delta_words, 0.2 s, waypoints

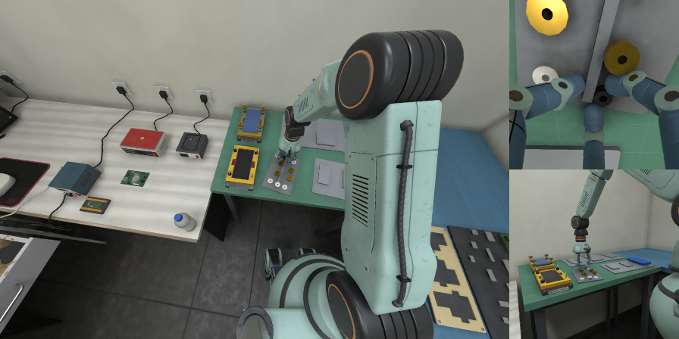R 145 661 434, 0 100 0, -79 0 62, 22, tips 0 -18 147, 16 10 146, -17 10 147. Base. Camera 1503, 0 87 49, 100 0 0

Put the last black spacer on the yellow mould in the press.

R down 1 tipaway 0 close 19t500505500i496498500m505497500
